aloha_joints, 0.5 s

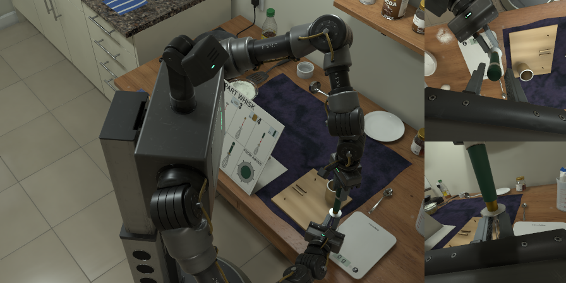R joints 22 24 -55 91 -15 13 -151, 493 36 159, 36 93 -2, 93 -36 -1, 13. L joints 117 -1 -130 101 -44 19 -146, 492 38 275, -1 -4 -100, -40 91 -3, 36. Torso joints 821. Base. Camera 282 -963 1570, -11 66 -74, 99 13 -4
[2.035, -0.010, -2.266, 1.766, -0.769, 0.336, -2.546, 0.33, 0.390, 0.414, -0.962, 1.585, -0.268, 0.227, -2.629, 0.12, 0.821, 0.000, 0.000, 0.000]

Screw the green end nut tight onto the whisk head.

[1.951, 0.049, -2.105, 1.748, -0.968, 0.288, -1.416, 0.33, 0.389, 0.415, -0.962, 1.587, -0.268, 0.226, -2.628, 0.00, 0.820, 0.000, 0.000, 0.000]
